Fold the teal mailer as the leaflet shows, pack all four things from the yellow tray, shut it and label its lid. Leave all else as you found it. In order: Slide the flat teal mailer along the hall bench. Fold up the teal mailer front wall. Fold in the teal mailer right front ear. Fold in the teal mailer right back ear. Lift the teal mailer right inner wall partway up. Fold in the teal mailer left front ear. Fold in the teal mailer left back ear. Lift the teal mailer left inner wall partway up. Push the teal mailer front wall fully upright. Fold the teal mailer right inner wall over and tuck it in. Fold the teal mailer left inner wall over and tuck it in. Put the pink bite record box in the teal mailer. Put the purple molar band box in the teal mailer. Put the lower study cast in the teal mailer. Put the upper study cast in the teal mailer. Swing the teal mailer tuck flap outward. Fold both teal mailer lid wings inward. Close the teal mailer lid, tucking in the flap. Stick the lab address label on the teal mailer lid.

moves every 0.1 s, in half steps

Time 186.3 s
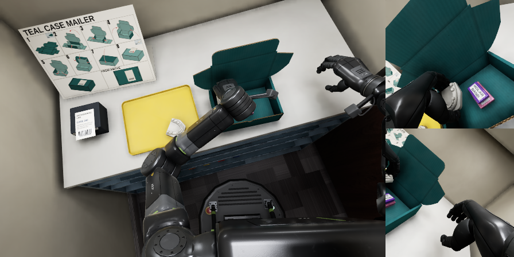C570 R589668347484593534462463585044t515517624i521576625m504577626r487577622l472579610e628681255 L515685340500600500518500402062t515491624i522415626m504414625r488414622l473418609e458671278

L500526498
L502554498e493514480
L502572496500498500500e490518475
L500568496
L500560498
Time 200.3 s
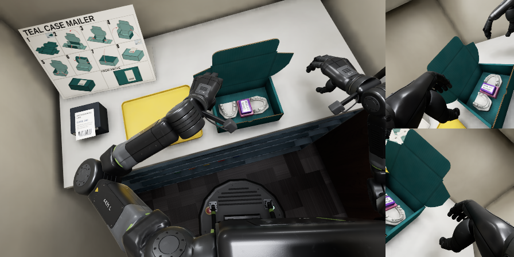C570 R582670348487594530464467587055t515512624i521582625m504582626r487582622l472584609e624681259 L500660332509597525466526410053t515486625i521419625m504418625r488417622l473416609e420649268

hold
hold
hold
R500496498 L502498500
hold
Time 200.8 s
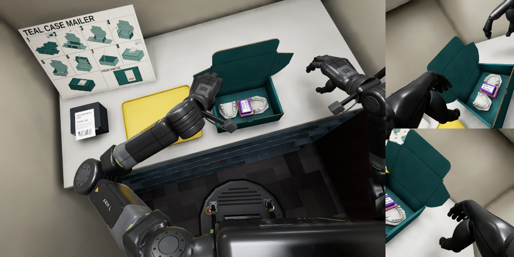C570 R582670348487594530464467587055t515512624i521582625m504582626r487582622l472584609e624681259 L500660332509597525466526410055t515488625i521418625m504418625r488417622l473416609e420649268

hold
hold
B498497503
B490489511
B480477522
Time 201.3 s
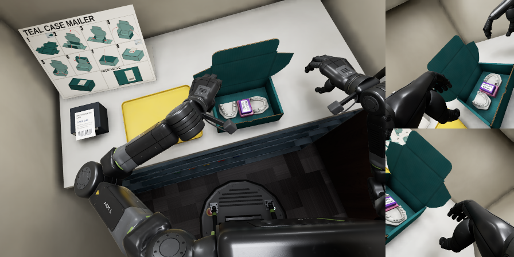C570 R581670348487595530463468587055t515512624i521582625m504582626r487582622l472584609e625681259 L500661331509597524467526409055t515488625i521418625m504418625r488417622l473416609e422649265

B471467533
R513496489 B465460539
L512494493 B463457541
B464458540
B470464535
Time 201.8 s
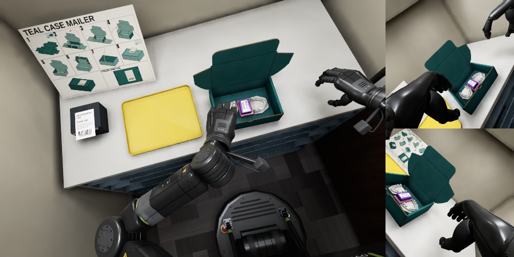C570 R589669334482594528451467580055t515512624i521582625m504582626r487582622l472584609e642681254 L511659305504596526481526405055t515488625i521418625m504418625r488417622l473416609e440649233

B477474526
B488487514
hold
hold
hold
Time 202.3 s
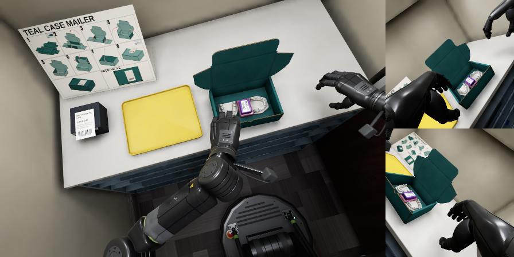C570 R588669333482595527447467578055t515512624i521582625m504582626r487582622l472584609e647681254 L511660301504597526485526405055t515488625i521418625m504418625r488417622l473416609e447649221

hold
hold
hold
hold
hold
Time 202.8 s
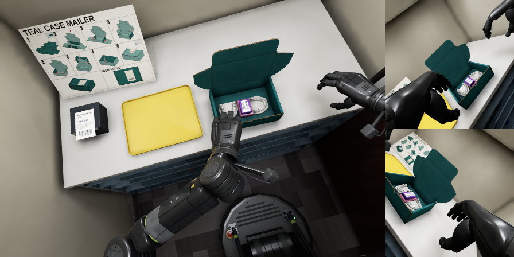C570 R589669333482594527448467579055t515512624i521582625m504582626r487582622l472584609e647681254 L513660301503597526485526405055t515488625i521418625m504418625r488417622l473416609e447649222

hold
R462486496500506500500 L485504519501492486500t500499500i500501500m500501500r500501500
R427474492502512502500i500501500 L474508536502486472500i500501500m500501500r500502500l500501500
R403464492504516502500 L465512546502482464500t500495500i500502500
R404464496504516500500 L463512546502480464500t500499500m500502500r500502500l500502500
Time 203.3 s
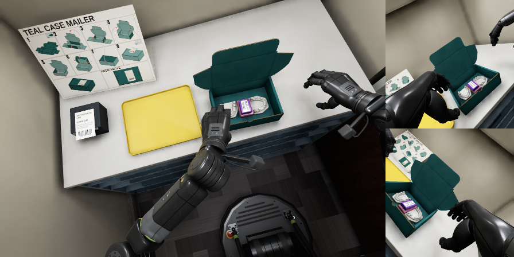C570 R575665332483594530454466582055t515512624i521582625m504582626r487582622l472584609e637682258 L508662308519594528499528404051t515486625i521420625m504419625r488419622l473417609e447651218

R406462500502516500500e421484547 L463510546502480464500t500496500i500502500
R410458501502516502500e446466561 L467510546502480464500t500500499m500502500r500502500
R412456507502514502500e464450574 L467508548502480466500t500500499
R415454511504514502500e469436582 L467508548502480466500t500501500l500501500
R419452515504514502500e467428582 L467506548504480466500i500501500m500501500
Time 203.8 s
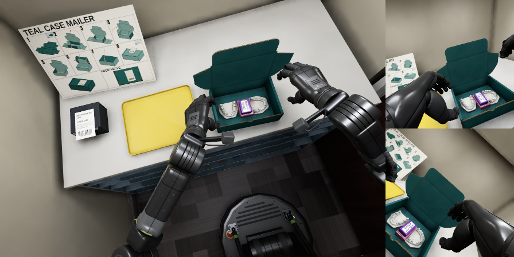C570 R552654334487593534466463587055t515512624i521582625m504582626r487582622l472584609e623673275 L500664321541585533524525406049t515485624i521421625m504421625r488421622l473419609e448655216

R421448517502514502500i500499500e463418578 L465506548504480464500r500501500l500502500
R425442523502512502500e460408575 L465508546502480464500t500495500i500503500m500501500
R432438528504512502500t500501500m500499500r500499500l500499500e460402567 L463506546502480466500t500498500i500502500m500502500r500502500
R438438534504510502500i500499500e449416547 L465506546502482466500t500496500i500502500
R442438542502510504500l500499500e438432528 L463504548504480466500t499500500l500501500
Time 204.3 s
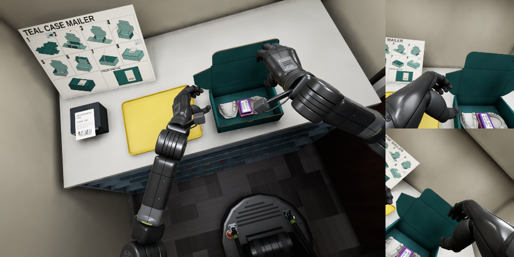C570 R534640342490592538476461589054t515512624i521581625m504581626r487582622l473583609e612650292 L491666334559568543546515412043t515482624i521424626m504423625r488423622l473420609e453660218

R443448552502508504500t500505500i500497500m500499500r500499500e433444516 L461504548504480466500t500501500m500501500
R450462563502508502500t500501500i500499500e440448510 L461506546502480466500t501500500i500501500r500501500l500502500
R459482577502508500500 L461504548502480464500t500499500m500501500
R469496582502508500500 L463502546502482466500t500499500
R485504555 L478502529503488480500
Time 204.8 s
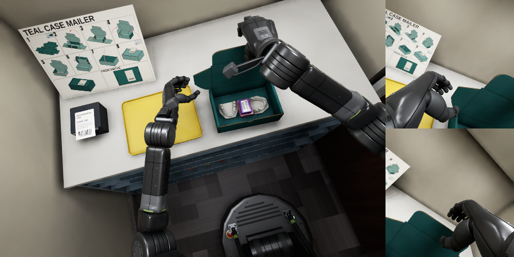C570 R522635360493592539482461590051t515514624i521580625m504581626r487581622l473583609e598637294 L481667346569548554562500421042t515482624i521425626m504424625r488423622l473422609e458663223

R497502522
R504498500502500502500 L502496498500498500500
hold
hold
hold
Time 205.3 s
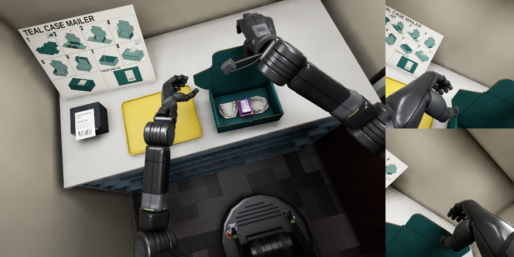C570 R522635361493592540483460590052t515514624i521580625m504581626r487581622l473583609e597637294 L480667347569547555563500422042t515482624i521425626m504424625r488423622l473422609e459664224

hold
R504500500 L506496500
R506498500
hold
hold
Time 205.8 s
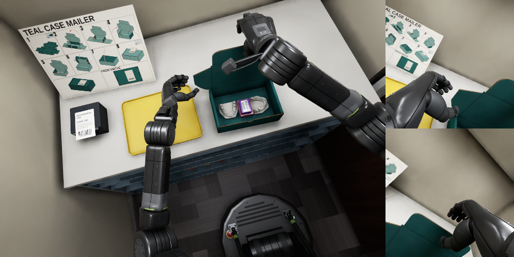C570 R523635361493592540483460590052t515514624i521580625m504581626r487581622l473583609e597637294 L481667347569547555563500422042t515482624i521425626m504424625r488423622l473422609e459664224

L502498498
hold
R502518502498500500500
R502552506
R503572510498498500500
R503568512
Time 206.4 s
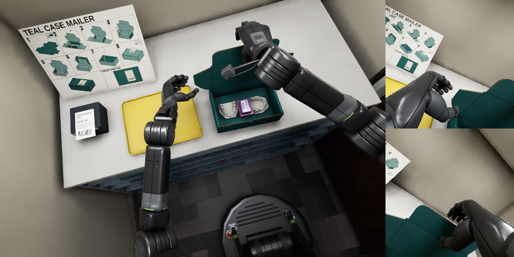C570 R522644362493592538482461590052t515514624i521580625m504581626r487581622l473583609e598641293 L481667347569547555563500422042t515482624i521425626m504424625r488423622l473422609e459664224

R501556510
R500550508
R500542506508500502500e510520493
R502530504522500505500
R506516498533500508500
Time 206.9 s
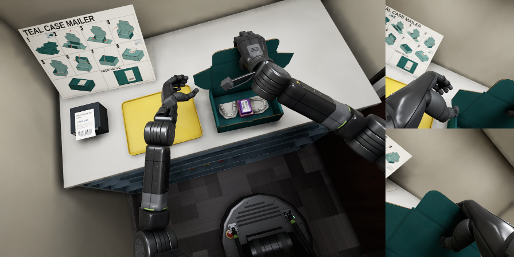C570 R522656365491588547483452586052t515514624i521580625m504581626r487581622l473583609e600648291 L481667347569547555563500422042t515482624i521425626m504424625r488423622l473422609e459664224

R505506488537500508500
R507500482539500508500
R507502478541500508500
R507504480539500510500
R507506482539502510500e521532483
